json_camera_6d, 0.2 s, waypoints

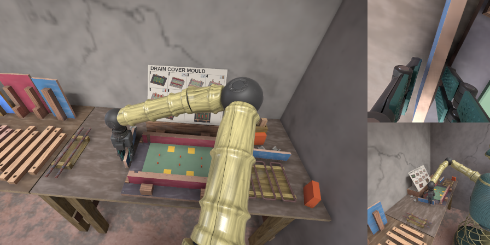R -277 159 842, -2 75 66, 100 0 4, 32. Base. Camera 1492, 3 -74 -67
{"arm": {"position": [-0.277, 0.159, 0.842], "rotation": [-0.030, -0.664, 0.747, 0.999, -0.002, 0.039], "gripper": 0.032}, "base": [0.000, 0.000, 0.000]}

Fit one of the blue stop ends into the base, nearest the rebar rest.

{"arm": {"position": [-0.277, 0.159, 0.842], "rotation": [-0.030, -0.664, 0.747, 0.999, -0.002, 0.039], "gripper": 0.010}, "base": [0.000, 0.000, 0.000]}
